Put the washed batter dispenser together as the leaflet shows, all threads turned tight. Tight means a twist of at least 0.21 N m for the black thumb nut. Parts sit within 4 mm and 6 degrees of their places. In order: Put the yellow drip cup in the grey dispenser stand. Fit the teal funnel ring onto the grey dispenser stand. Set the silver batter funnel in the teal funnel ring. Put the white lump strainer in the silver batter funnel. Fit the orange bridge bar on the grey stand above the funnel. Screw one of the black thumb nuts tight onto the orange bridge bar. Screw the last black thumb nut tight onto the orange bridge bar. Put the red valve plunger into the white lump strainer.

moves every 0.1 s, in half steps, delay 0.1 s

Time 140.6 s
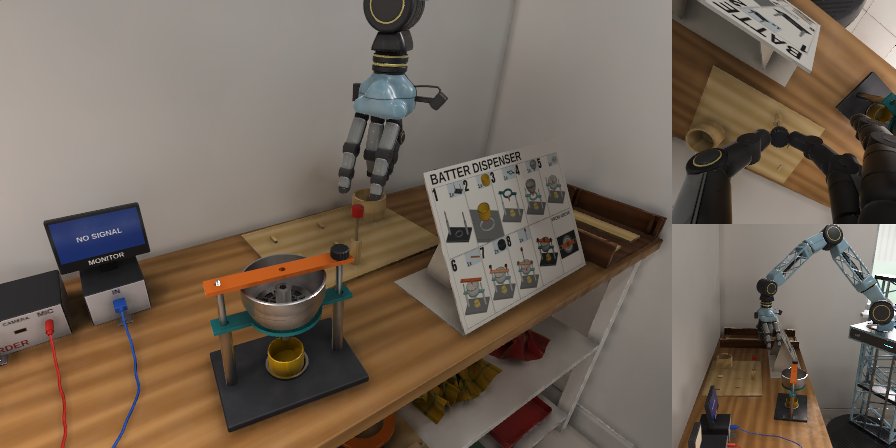C528 R517567429500600500461500408021t500470675i530595676m500515677r470594676e606434388

R432488413498452501500e472502493
R431490412500452500500e469504496
R434492412500452500500
R434494412498452501500
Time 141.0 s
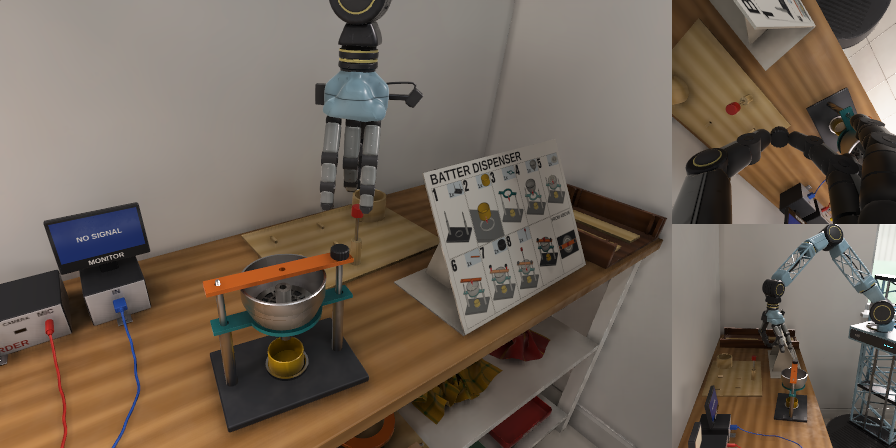C528 R502564410500600500496500400021t500470675i530595676m500515677r470594676e599435386

R432494413498452501500
R432494413498452501500
R432496413498452501500
R431496412500452503500
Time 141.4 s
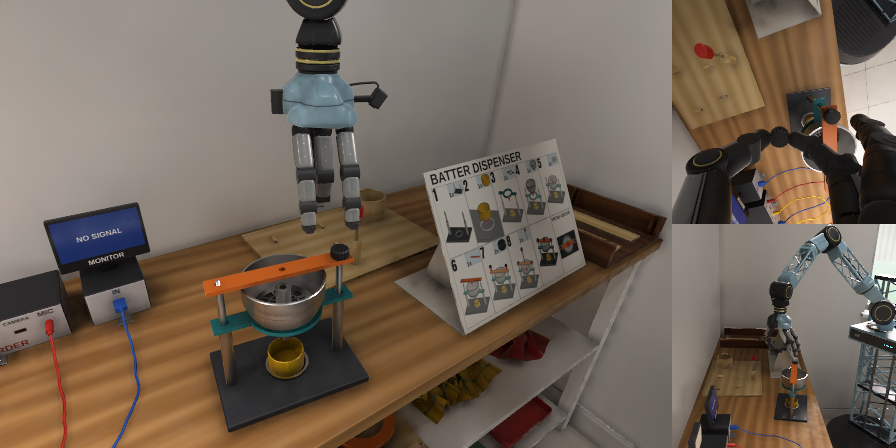C528 R488563391500600499532499405021t500470675i530595676m500515677r470594676e589439386

R431496415500452503500e447528500
R429498413498452501500e443532501
R432502416500452500500e438534497
R434506419501454502500e438534494
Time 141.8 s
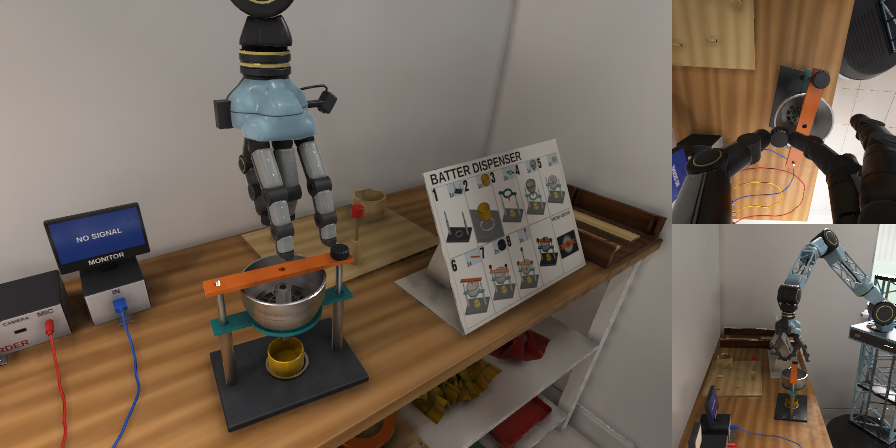C528 R473563373500600498564499423021t500470675i530595676m500515677r470594676e577445385

R444510429500460503500
R457512443498466501500
R471512462500476500500
R482508476501486502500
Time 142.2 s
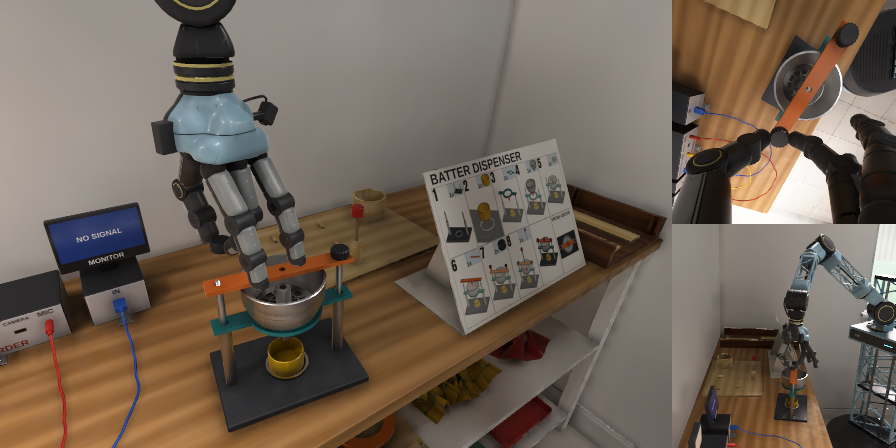C528 R462565359500600498583499444021t500470675i530595676m500515677r470594676e566451384

R493504490501494502500
hold
hold
hold
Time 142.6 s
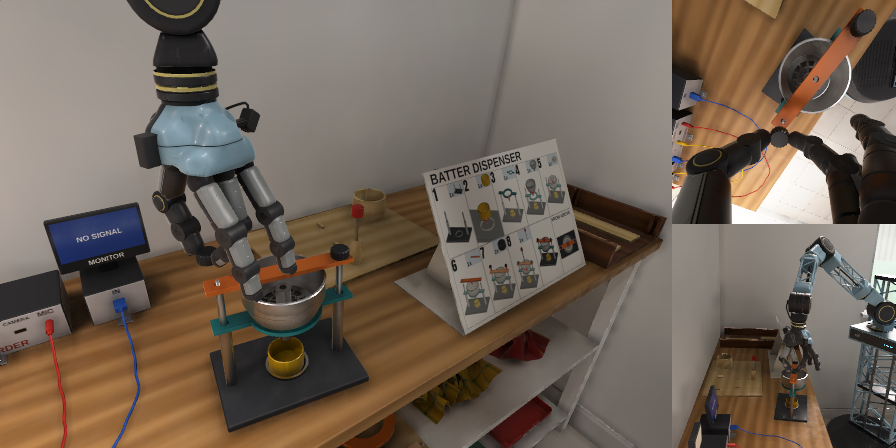C528 R460566357500600499585500448021t500470675i530595676m500515677r470594676e565452383

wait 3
R503508500
R506518501500498497500
R508524504
R508526504502500499500
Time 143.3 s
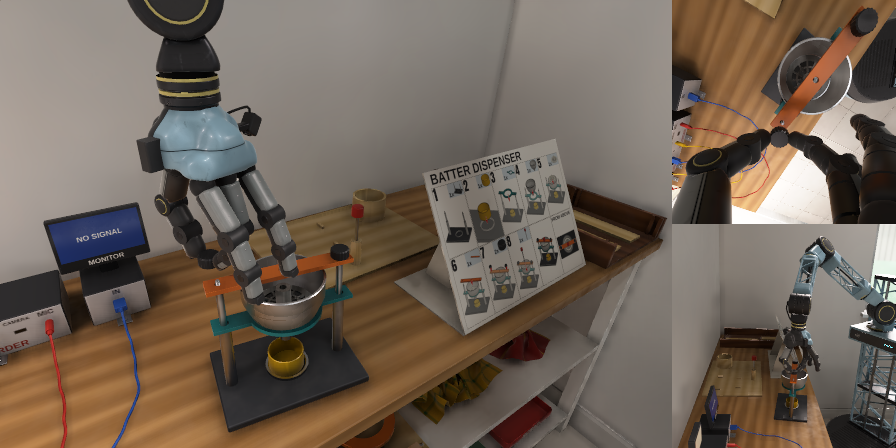C528 R461568357501600499586499448021t500470675i530595676m500515677r470594676e564453384

R508522504
R504516499
R500514500
R500512500
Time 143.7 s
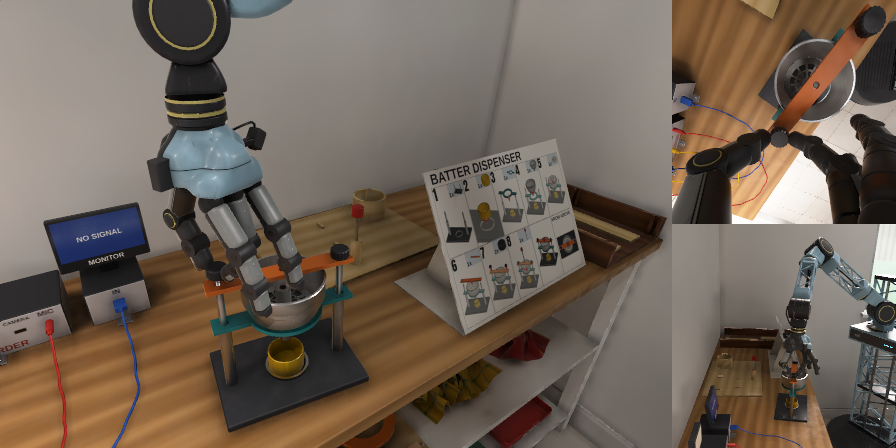C528 R462573357501600500585499448021t500470675i530595676m500515677r470594676e564454384

hold
hold
hold
R499500498
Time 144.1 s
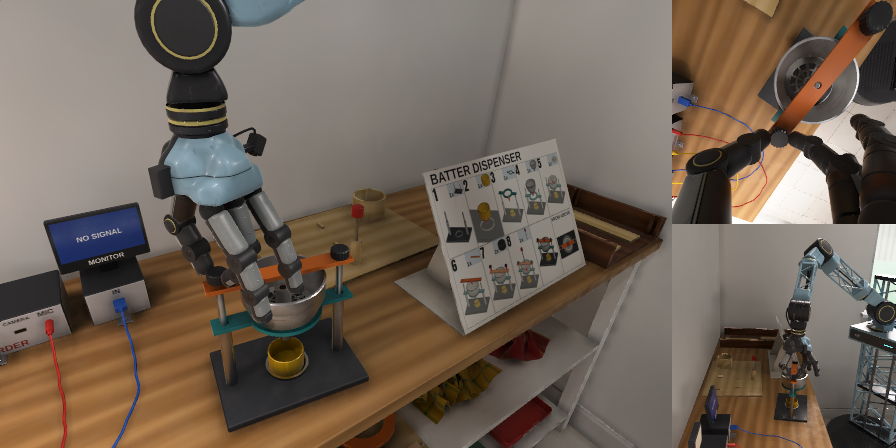C528 R462574357501600500585499448021t500470675i530595676m500515677r470594676e564454385

hold
hold
R500504500
R500506500
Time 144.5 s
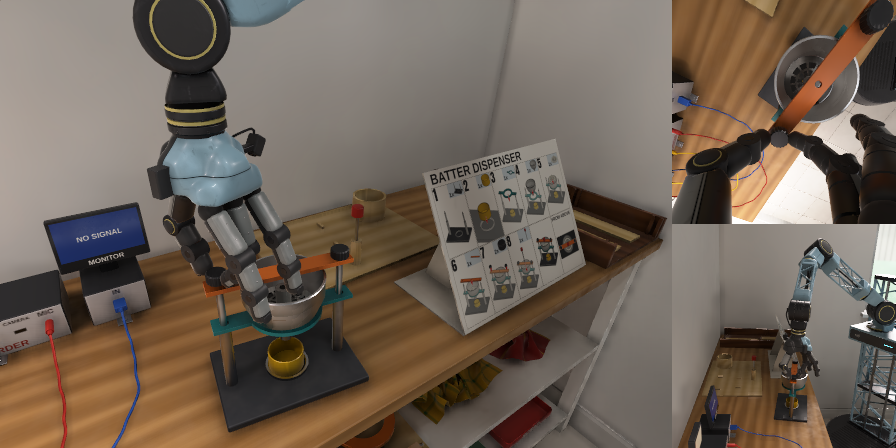C528 R462574357501600500585499448021t500470675i530595676m500515677r470594676e563454384

R499506498
hold
hold
R499502498500530500500
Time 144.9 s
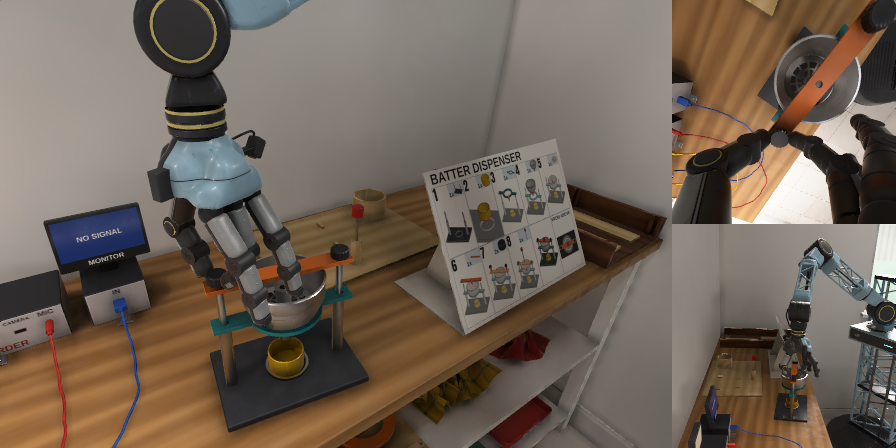C528 R462575357501600500585499448021t500471675i530595676m500515677r470594676e563455384

R498502497500560500500e494486479
R498502497500580500500
R498502497499590498500
R498502497499596498500
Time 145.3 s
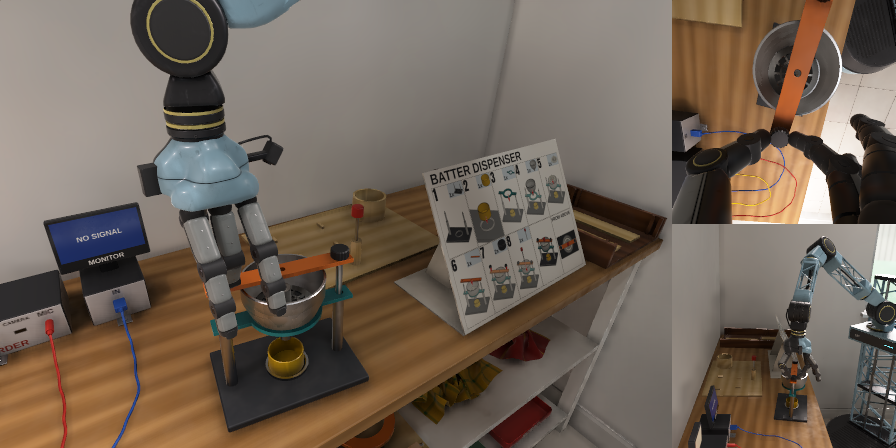C528 R461575357501600499547499411021t500470675i530595676m500515677r470594676e562450378

R496502498500596500500
R496502498502594499500e489478463
R496504498502594499500
R497504500499594498500
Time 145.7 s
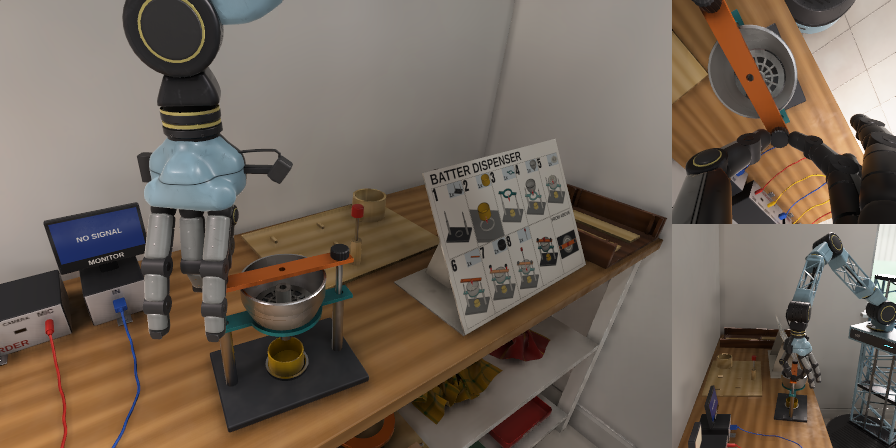C528 R460575356501600499478499402021t500471675i530595676m500515677r470594676e559445370

R497502500500596500500
R498504501500598500500
R498504501500598500500
R498504501499598498500
